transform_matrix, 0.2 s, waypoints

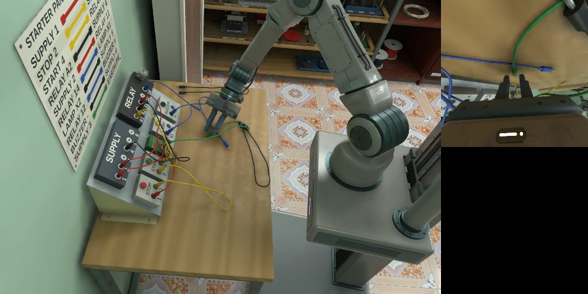R 512 -123 828, 31 67 -68, -91 42 -1, 21. Base. Camera 366 653 1692, 9 -63 -77, -98 -20 6
matrix: -0.278 -0.909 0.309 0.512 -0.619 0.416 0.666 -0.123 -0.734 -0.006 -0.679 0.828; gripper: 0.021
base: 0.000 0.000 0.000

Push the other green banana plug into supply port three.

matrix: -0.279 -0.909 0.310 0.512 -0.619 0.417 0.666 -0.123 -0.735 -0.006 -0.679 0.822
